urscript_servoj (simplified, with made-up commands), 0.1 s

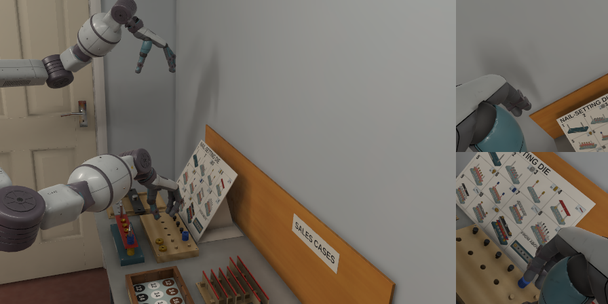R joints 55 57 -54 107 45 -58 36, 693 -280 156, 2 1 -100, 98 21 2, 31, tips 22 32 153, 34 83 155, 9 83 155. L joints 93 29 -47 90 50 -103 41, 801 131 585, 0 0 -100, -100 0 0, 119, tips 22 14 152, 30 -130 154, 6 -130 154. Torso joints 546. Base. Camera 236 -1608 888, 44 83 -34, 89 -45 5
right: servoj([0.9521, 1.0020, -0.9483, 1.8732, 0.7803, -1.0107, 0.6217])
right: rq_move(189)
right: set_thumb([0.022, 0.032, 0.153])
right: set_index([0.034, 0.083, 0.155])
right: set_middle([0.009, 0.083, 0.155])
left: servoj([1.6267, 0.4980, -0.8145, 1.5687, 0.8668, -1.8001, 0.7134])
left: rq_move(0)
left: set_thumb([0.022, 0.014, 0.152])
left: set_index([0.030, -0.130, 0.154])
left: set_middle([0.006, -0.130, 0.154])
set_torso([0.546])
set_base([0.000, 0.000, 0.0000])

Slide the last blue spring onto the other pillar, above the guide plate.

right: servoj([0.9860, 0.9081, -0.9663, 1.7136, 0.7768, -0.9674, 0.5504])
right: set_thumb([0.022, 0.033, 0.153])
right: set_index([0.034, 0.083, 0.154])
right: set_middle([0.009, 0.083, 0.154])
left: servoj([1.6264, 0.4981, -0.8137, 1.5687, 0.8675, -1.7993, 0.7135])
set_base([0.000, 0.000, -0.0001])
